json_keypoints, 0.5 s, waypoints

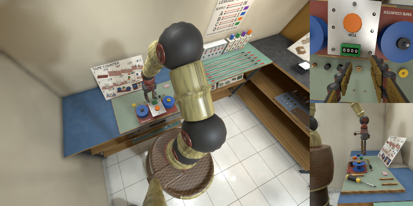R 484 -38 934, -1 -1 -100, -3 100 -1, 39. Camera 35 160 1728, 43 -23 -87, -47 -88 0
{"arm": {"points": [484.5, -36.7, 1054.4, 484.5, -67.2, 934.7, 482.9, -8.7, 934.1]}}

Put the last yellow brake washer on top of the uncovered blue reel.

{"arm": {"points": [539.8, 81.5, 1016.3, 544.4, 52.6, 896.3, 535.7, 110.5, 896.3]}}
